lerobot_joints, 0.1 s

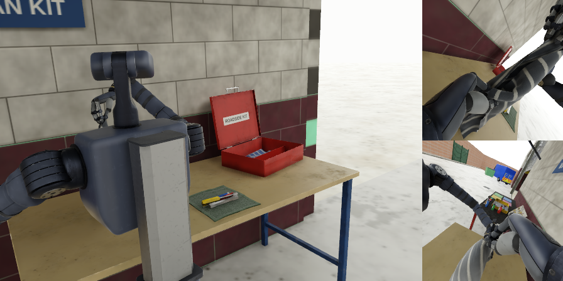R joints 82 31 -40 75 120 -99 -26, 507 -113 443, -28 30 -91, 5 95 30, 0, tips 15 41 125, 22 48 125, 8 49 127, -13 47 121, -28 49 109. L joints 55 29 -65 84 139 -45 5, 498 -68 239, -63 -77 -12, -78 63 1, 0, tips 15 -42 125, 22 -50 126, 4 -48 126, -13 -47 122, -28 -49 110. Torso joints 731. Base. Camera -832 429 697, 74 -62 -25, -65 -76 -4
{"right_j1.pos": 82.3, "right_j2.pos": 31.0, "right_j3.pos": -40.4, "right_j4.pos": 75.2, "right_j5.pos": 120.1, "right_j6.pos": -98.9, "right_j7.pos": -26.4, "right_grip.pos": 0, "right_thumb_x.pos": 14.9, "right_thumb_y.pos": 40.8, "right_thumb_z.pos": 124.6, "right_index_x.pos": 21.7, "right_index_y.pos": 48.4, "right_index_z.pos": 125.1, "right_middle_x.pos": 8.0, "right_middle_y.pos": 49.1, "right_middle_z.pos": 126.7, "right_ring_x.pos": -12.7, "right_ring_y.pos": 46.8, "right_ring_z.pos": 121.4, "right_little_x.pos": -27.6, "right_little_y.pos": 48.6, "right_little_z.pos": 109.4, "left_j1.pos": 55.0, "left_j2.pos": 28.7, "left_j3.pos": -65.2, "left_j4.pos": 84.0, "left_j5.pos": 138.5, "left_j6.pos": -44.7, "left_j7.pos": 5.3, "left_grip.pos": 0, "left_thumb_x.pos": 15.1, "left_thumb_y.pos": -41.8, "left_thumb_z.pos": 124.8, "left_index_x.pos": 21.9, "left_index_y.pos": -50.1, "left_index_z.pos": 125.5, "left_middle_x.pos": 4.4, "left_middle_y.pos": -48.2, "left_middle_z.pos": 125.8, "left_ring_x.pos": -12.6, "left_ring_y.pos": -47.3, "left_ring_z.pos": 121.7, "left_little_x.pos": -27.5, "left_little_y.pos": -49.3, "left_little_z.pos": 109.7, "t1.pos": 731.1, "forward.pos": 0.0, "left.pos": 0.0, "turn_left.pos": 0.0}

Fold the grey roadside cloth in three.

{"right_j1.pos": 82.1, "right_j2.pos": 31.7, "right_j3.pos": -40.3, "right_j4.pos": 76.3, "right_j5.pos": 119.7, "right_j6.pos": -97.9, "right_j7.pos": -25.1, "right_grip.pos": 0, "right_thumb_x.pos": 19.1, "right_thumb_y.pos": 73.3, "right_thumb_z.pos": 108.4, "right_index_x.pos": 19.2, "right_index_y.pos": 31.2, "right_index_z.pos": 116.6, "right_middle_x.pos": 5.3, "right_middle_y.pos": 38.7, "right_middle_z.pos": 120.7, "right_ring_x.pos": -12.7, "right_ring_y.pos": 46.8, "right_ring_z.pos": 121.5, "right_little_x.pos": -27.6, "right_little_y.pos": 49.0, "right_little_z.pos": 109.4, "left_j1.pos": 56.2, "left_j2.pos": 30.0, "left_j3.pos": -65.9, "left_j4.pos": 85.4, "left_j5.pos": 137.5, "left_j6.pos": -43.9, "left_j7.pos": 6.7, "left_grip.pos": 0, "left_thumb_x.pos": 18.6, "left_thumb_y.pos": -73.3, "left_thumb_z.pos": 109.0, "left_index_x.pos": 19.5, "left_index_y.pos": -32.4, "left_index_z.pos": 116.9, "left_middle_x.pos": 5.0, "left_middle_y.pos": -38.7, "left_middle_z.pos": 120.8, "left_ring_x.pos": -12.6, "left_ring_y.pos": -47.5, "left_ring_z.pos": 121.7, "left_little_x.pos": -27.5, "left_little_y.pos": -49.7, "left_little_z.pos": 109.7, "t1.pos": 731.1, "forward.pos": -0.2, "left.pos": 0.0, "turn_left.pos": 0.0}
